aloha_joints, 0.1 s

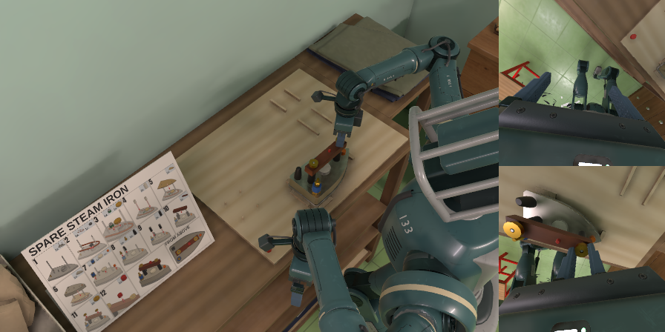R joints 100 83 -93 133 -84 95 46, 310 -317 152, -1 -1 -100, 8 -100 1, 23. L joints -26 132 53 130 -50 79 -115, 299 186 266, 0 0 -100, 0 -100 0, 110. Torso joints 350. Base. Camera 245 739 1361, 18 -58 -79, -95 -31 0
[-0.454, 2.308, 0.920, 2.272, -0.873, 1.382, -2.015, 1.00, 1.750, 1.449, -1.618, 2.329, -1.463, 1.659, 0.801, 0.21, 0.350, 0.000, 0.000, 0.000]

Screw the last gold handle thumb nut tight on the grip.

[-0.455, 2.308, 0.919, 2.270, -0.873, 1.382, -2.016, 1.00, 1.726, 1.444, -1.595, 2.331, -1.475, 1.658, 1.290, 0.12, 0.350, 0.000, 0.000, 0.000]
